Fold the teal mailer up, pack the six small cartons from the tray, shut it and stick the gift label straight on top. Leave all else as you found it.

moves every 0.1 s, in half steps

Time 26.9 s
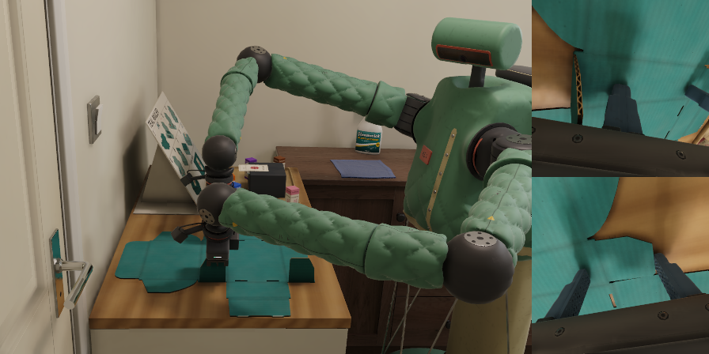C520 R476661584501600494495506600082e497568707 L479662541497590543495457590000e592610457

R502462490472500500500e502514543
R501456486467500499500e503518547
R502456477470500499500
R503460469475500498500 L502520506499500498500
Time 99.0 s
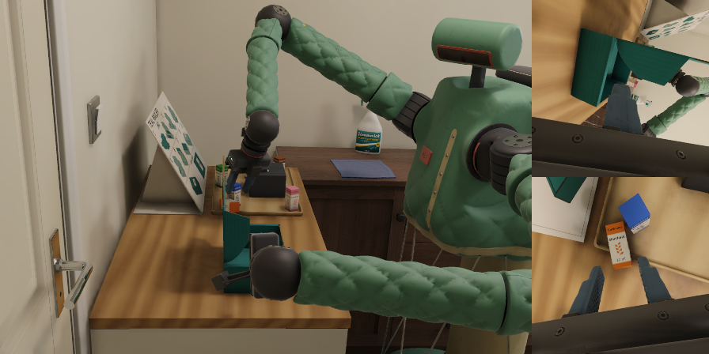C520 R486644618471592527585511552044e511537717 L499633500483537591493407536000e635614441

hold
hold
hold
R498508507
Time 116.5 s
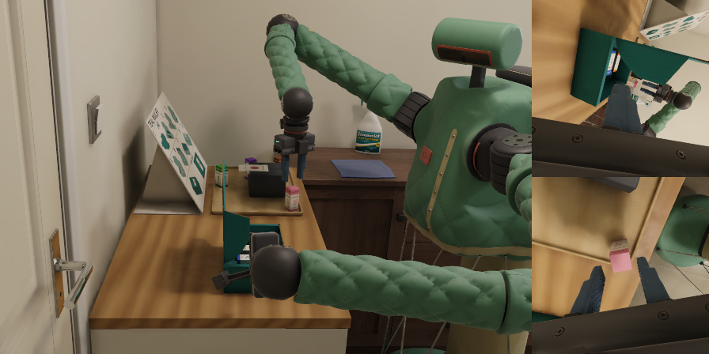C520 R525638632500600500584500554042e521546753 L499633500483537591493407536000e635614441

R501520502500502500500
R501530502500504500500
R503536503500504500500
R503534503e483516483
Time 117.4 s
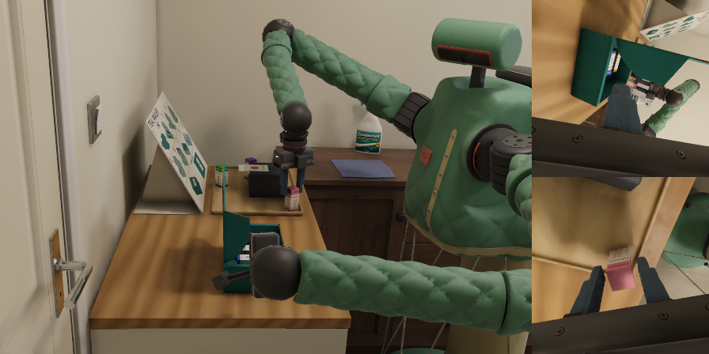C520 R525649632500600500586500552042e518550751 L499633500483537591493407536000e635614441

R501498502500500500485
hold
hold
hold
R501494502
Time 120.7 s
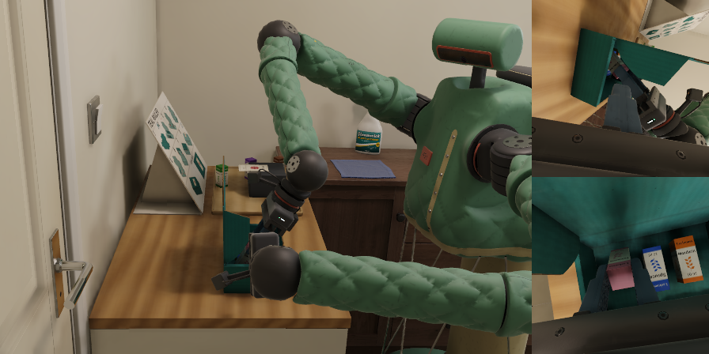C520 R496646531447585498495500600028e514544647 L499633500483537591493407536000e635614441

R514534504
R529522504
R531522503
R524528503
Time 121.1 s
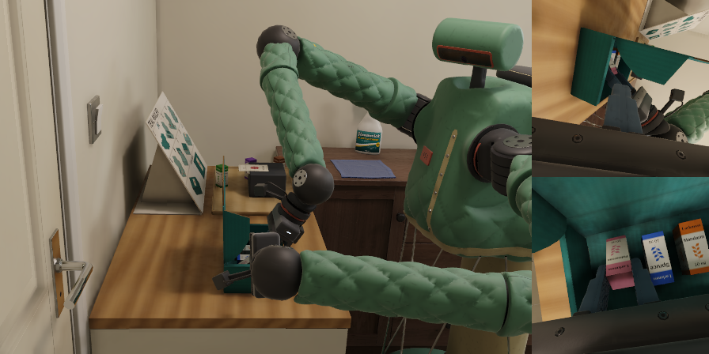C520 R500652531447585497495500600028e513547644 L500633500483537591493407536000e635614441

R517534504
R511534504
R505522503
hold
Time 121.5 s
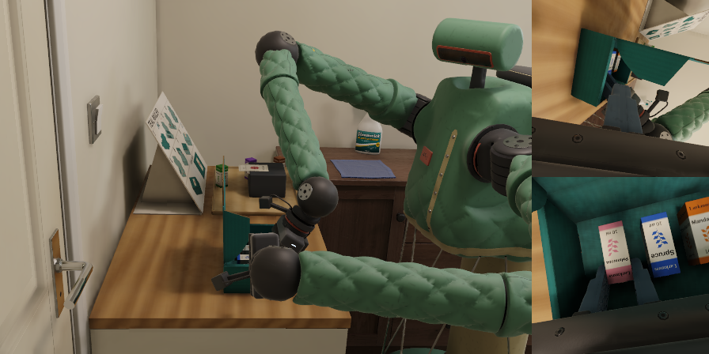C520 R503659531447585497495500600028e513550642 L499633500484537591493407536000e635614441

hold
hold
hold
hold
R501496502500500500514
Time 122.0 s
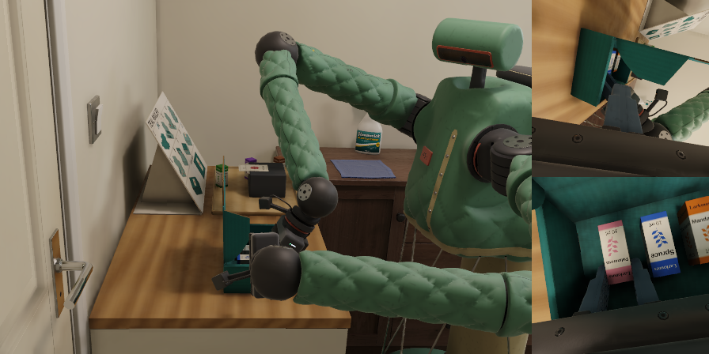C520 R503659531447585497495500600028e512550642 L499633500483537591493407536000e635614441

hold
hold
hold
R508486504e504500489
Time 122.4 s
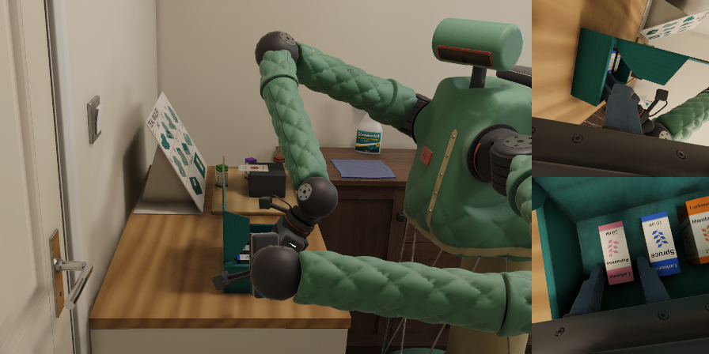C520 R503659531447585497495500600042e513550642 L499633500483537591493407536000e635614441

R521464503
R538438505
R549418506
R548416517499502498500
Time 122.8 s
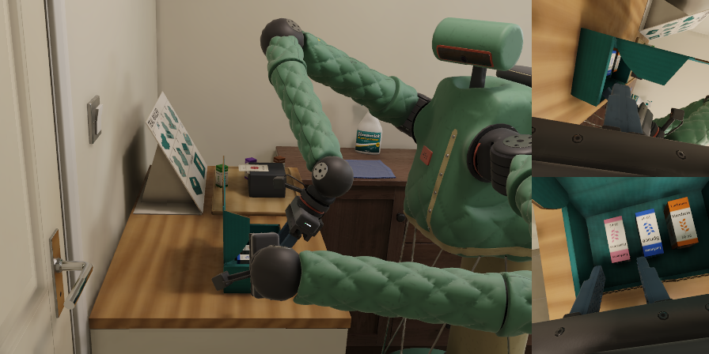C520 R510647532447585497495500600042e516542644 L499633500483537591493407536000e635614441

R531432537499506496500
R507456564498512494500
R484476589495516491500e481492574
R470490604495518488500e474502587
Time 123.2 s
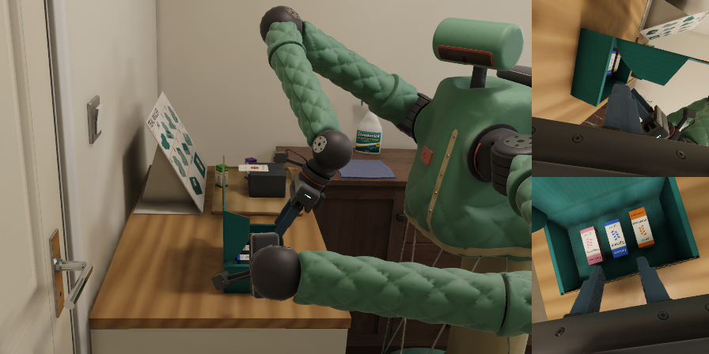C520 R511637548452588500504503600042e515535658 L499633500483537591493407536000e635614441

R468494608495518488500e474508593
R470494607497520490500
R470492610495520488500
R470492610495520488500
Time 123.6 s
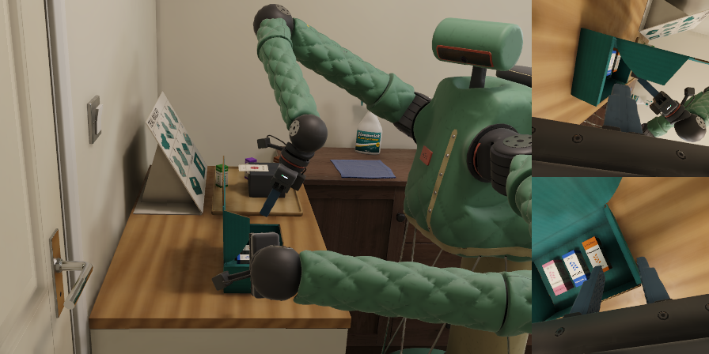C520 R504636570459591502518506598042e510535682 L499633500483537591493407536000e635614441

R468494608495520488500e489514598
R468494608497520487500e495514599
R470492607497518490500e497520602
R471494608497520490500e501524604
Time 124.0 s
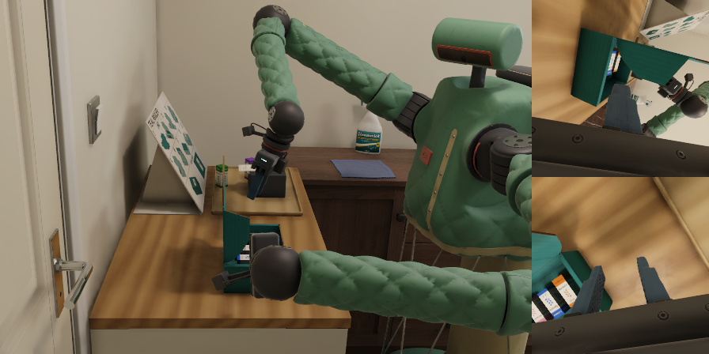C520 R497635594468595504533507594042e510537707 L499633500483537591493407536000e635614441

R471492605495520488500e506524600
R470492607495520488500e510526602
R470492607497518490500e515528598
R470492607497518490500e519532597
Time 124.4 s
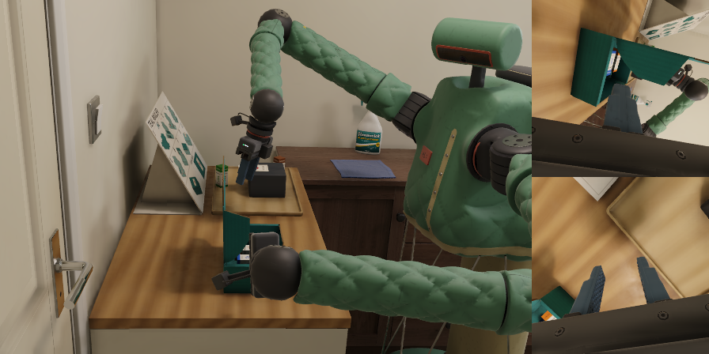C520 R490634617477597505547507588042e513541731 L499633500483537591493407536000e635614441

R470492607495520488500e523532596
R470492607495520488500e526532593
R470494604495518488500e527534585
R468494608495518488500e531536584
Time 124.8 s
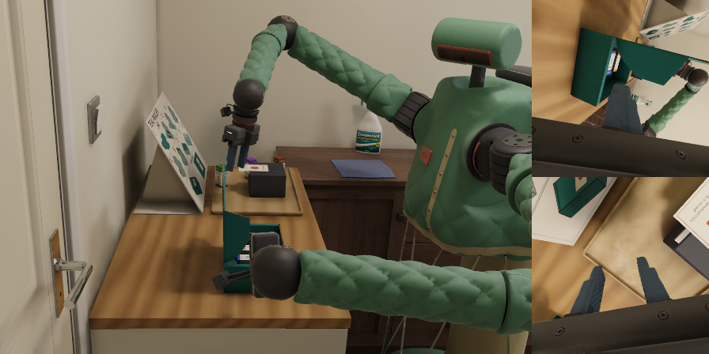C520 R483633639486599504560505580042e521548754 L499633500483537591493407536000e635614441

R468492608497520490500e533538579
R470492607497520490500e535536572
R471492605495520488500e534536565
R472494603495518488500e533536561
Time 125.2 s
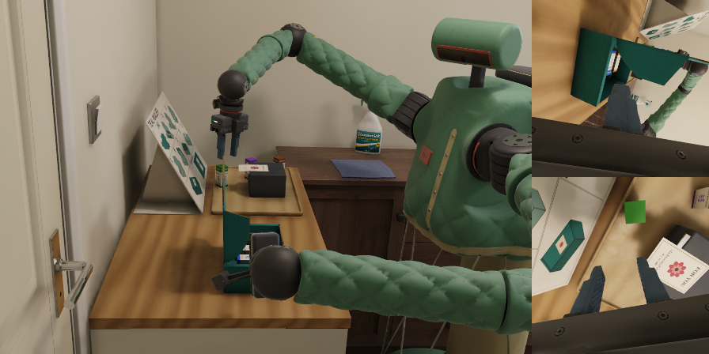C520 R477632659494600502570503572042e530555773 L499633500483537591493407536000e635614441

R472500597497518490500e530534551
R480514575499514493500
R488532542499508496500
R496534517
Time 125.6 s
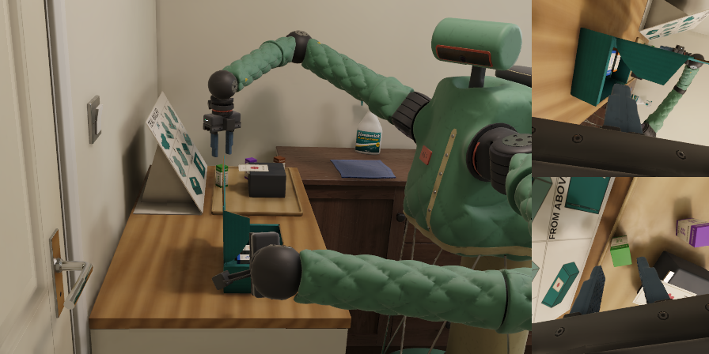C520 R472637675500600500577500564042e536562783 L499633500483537591493407536000e635614441

R500520506
hold
hold
hold
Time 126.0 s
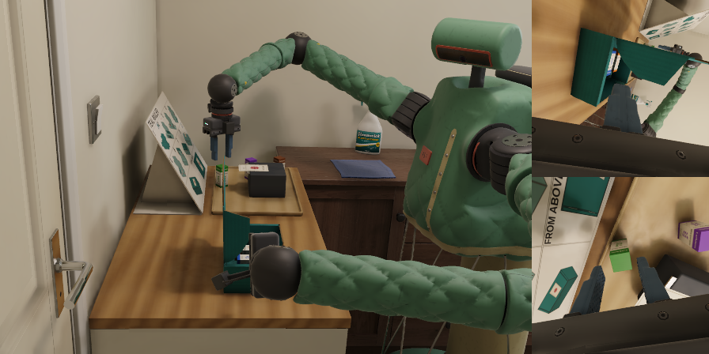C520 R472638676500600500577500564042e536564784 L499633500483537591493407536000e635614441

hold
R501508502
R501520502500502500500
R501532502500506500500
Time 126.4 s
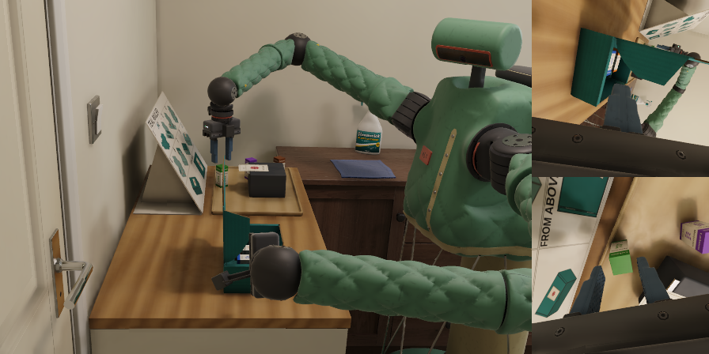C520 R472641675500600500578500563042e536564783 L499633500483537591493407536000e635614441

R500538503500506500500
R501534504e483530496
R503526503e485532497
R503514503e488520495
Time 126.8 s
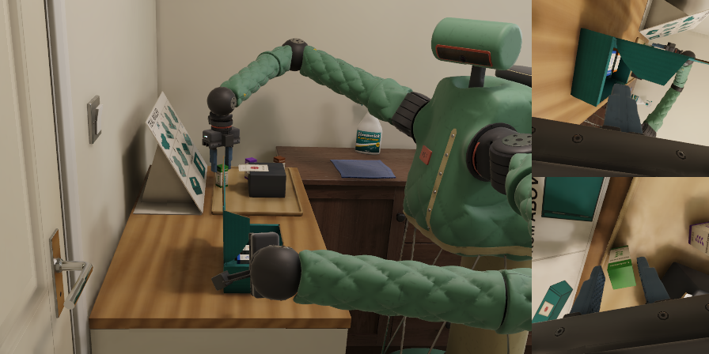C520 R472649676500600500579499562042e534570784 L499633500483537591493407536000e635614441

hold
hold
hold
R501498502500500500485
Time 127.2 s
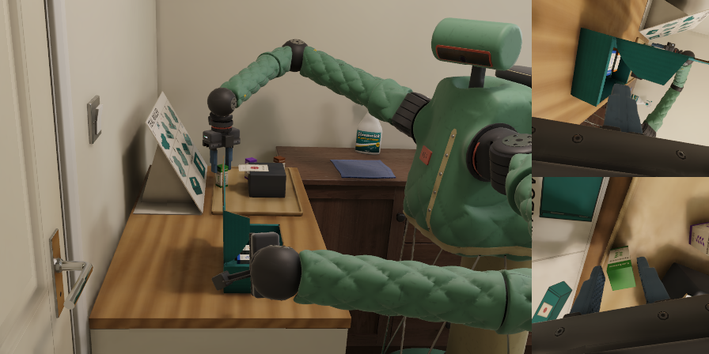C520 R472649676500600500579500562042e534570784 L499633500483537591493407536000e635614441

hold
hold
hold
R501494502
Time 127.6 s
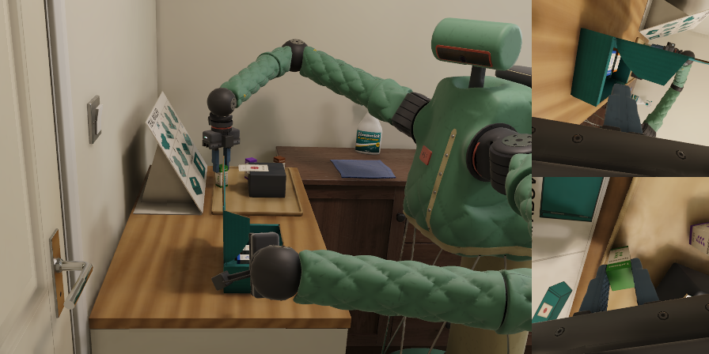C520 R472649676500600500579499562028e534570784 L499633500483537591493407536000e635614441

R501474502
R501446502
R503416500
R503404497e501466489
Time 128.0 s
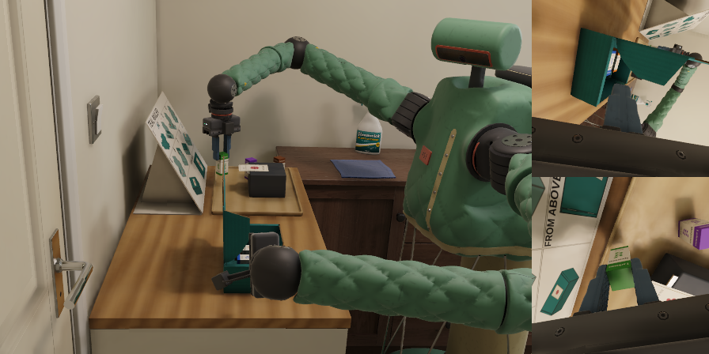C520 R472639675500600500579500562028e535568784 L499633500483537591493407536000e635614441

R508416478501496504500e492458475
R514444454504492507500
R520470428505486509500
R525490408505482512500e451464426
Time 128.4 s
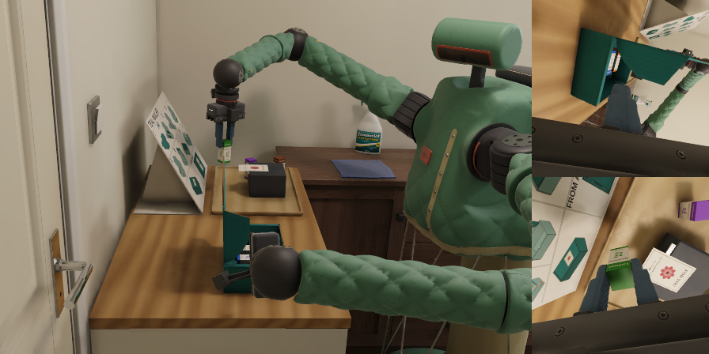C520 R475625663495600503574502568028e533560778 L499633500483537591493407536000e635614441

R527502399506480513500e447462416
R528502397507480515500e448464413
R530500399506482513500e448470408
R530500399504482515500e451468402
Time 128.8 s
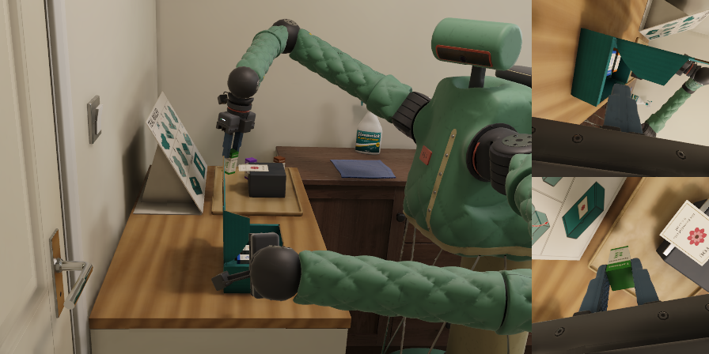C520 R481626641484598506563506577028e523551761 L499633500483537591493407536000e635614441

R527502401504480515500e454472400
R528500400504480515500e458474394
R528500400506482513500e461476392
R527500401506482513500e464478389
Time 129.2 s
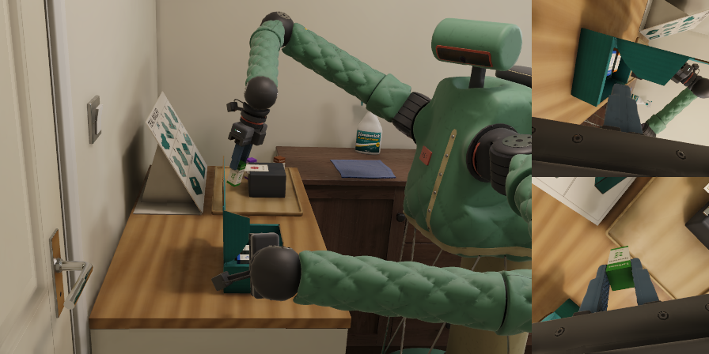C520 R487627618472596508550508586028e515544739 L499633500484537591493407536000e635614441

R527500399506480513500e467480384
R528500397504480515500e473482381
R527500399504480515500e479486382
R525498400506480513500e483488381
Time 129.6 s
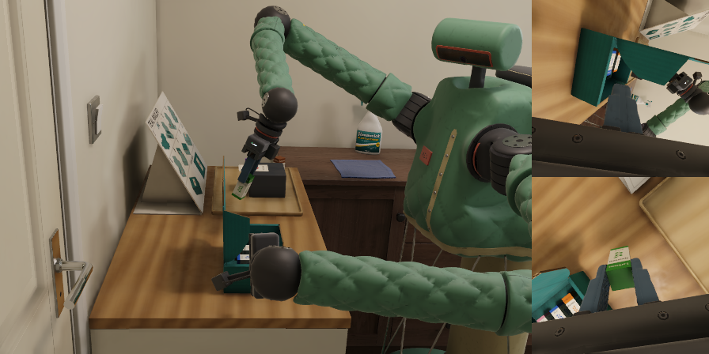C520 R492628595461592507536508593028e511538715 L499633500484537591493407536000e635614441

R524500398506480513500e486492378
R523500397504480515500e492496379
R521500395504480515500e496498378
R521498398506480513500e500502382
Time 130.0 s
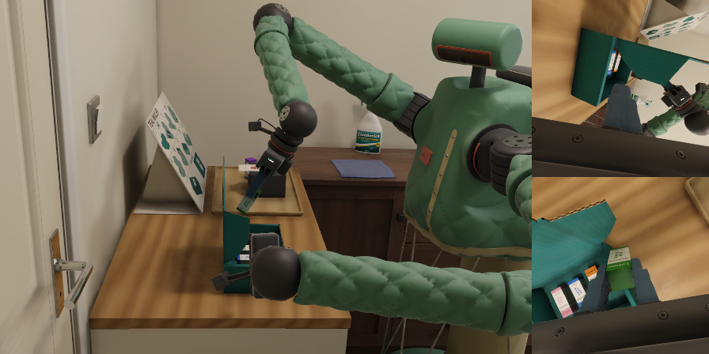C520 R496628575453588505523506597028e510535690 L499633500484537591493407536000e635614441

R521498398504480515500e506504383
R521498398504482515500e510508384
R521498395504480515500e514510383
R520500397506480513500e518512388
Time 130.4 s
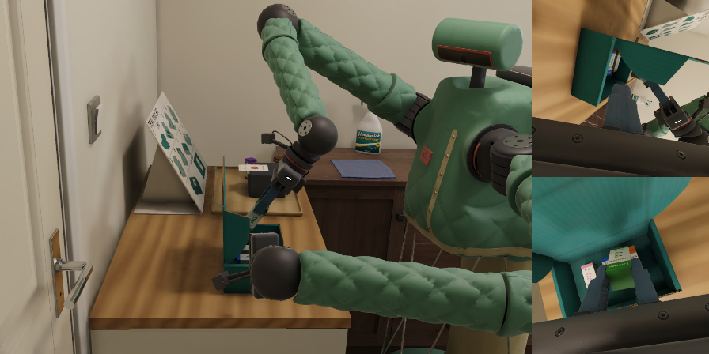C520 R501629549442582501506503600028e513534667 L499633500483537591493407536000e635614441

R515502401506480513500e519518392
R509508414503484513500e515524406
R491526440502488509500e505534428
R473544468501492504500
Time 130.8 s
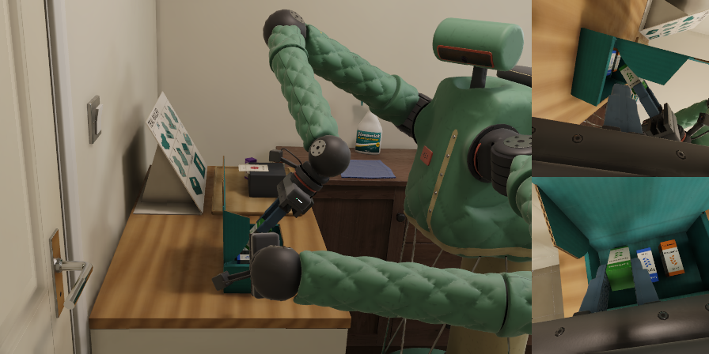C520 R502632533437577498496500600028e517537649 L499633500483537591493407536000e635614441

R465552490
R472552500
R497538503498500501500
R521524503
